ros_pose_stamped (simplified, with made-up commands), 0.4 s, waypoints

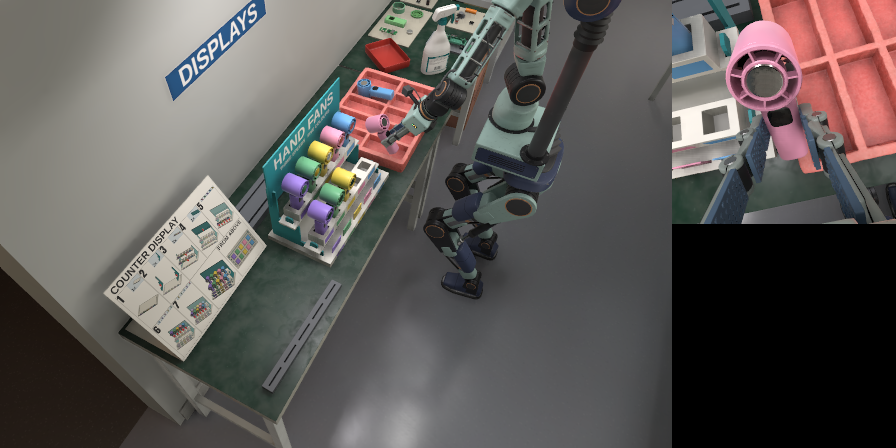R 346 286 144, 56 -2 -83, -1 -100 2, 34. Base. Camera -24 1387 1266, 27 -52 -81, -89 -45 0
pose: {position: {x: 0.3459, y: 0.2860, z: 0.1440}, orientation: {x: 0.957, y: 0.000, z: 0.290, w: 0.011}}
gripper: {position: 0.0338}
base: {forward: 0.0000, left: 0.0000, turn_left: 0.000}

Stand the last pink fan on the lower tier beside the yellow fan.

pose: {position: {x: 0.3504, y: 0.4024, z: 0.1621}, orientation: {x: 0.866, y: -0.010, z: 0.499, w: 0.004}}
gripper: {position: 0.0240}
base: {forward: 0.0000, left: -0.0001, turn_left: 0.000}
